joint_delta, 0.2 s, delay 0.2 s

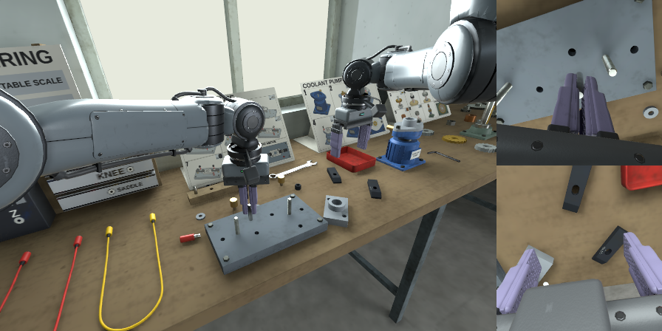R joints -19 -10 35 110 -66 -86 31, 248 -333 126, 0 0 -100, 0 -100 0, 94. L joints -8 17 -52 101 -29 -82 55, 192 23 87, 0 0 -100, 46 89 0, 9. Torso joints 682. Base. Camera -207 185 414, 82 -34 -46, -42 -90 -7

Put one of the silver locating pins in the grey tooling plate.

R499501499500500501500500 L514523435499528517520492 B500500500
